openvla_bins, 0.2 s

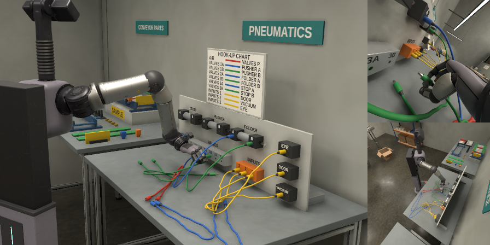R 82 174 1783, 52 85 4, 42 -21 -88, 2, tips 15 28 90, 16 47 91, 6 38 52, -9 36 46. Base. Camera 1488, 1 -97 -23

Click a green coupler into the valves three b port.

138 130 134 128 128 128 0 128 128 128 128 128 128 128 128 128 128 128 128 128 128 128
